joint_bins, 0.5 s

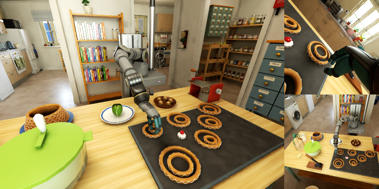R joints 54 78 62 60 -52 25 -17, 675 -197 100, 19 2 -98, 97 12 19, 20, tips 12 23 104, 18 56 105, 3 56 105. Torso joints 581. Base. Camera 1024 -396 433, -84 36 -41, 39 92 -1

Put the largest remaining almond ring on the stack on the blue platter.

123 142 138 127 131 125 104 63 128 128 128 128 128 128 128 128 128 128 128 128 128
